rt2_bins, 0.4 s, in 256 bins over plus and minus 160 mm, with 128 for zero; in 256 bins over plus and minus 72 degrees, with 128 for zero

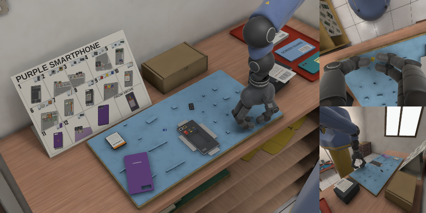R 500 -179 38, 0 -1 -100, 48 88 -1, 11, tips 0 -18 158, 15 16 160, -15 16 160. Camera -46 645 1034, 58 -45 -68, -67 -74 -8

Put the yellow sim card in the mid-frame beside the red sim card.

0 129 127 116 128 128 128 236 128 128 128 128 128 128 128 128 128
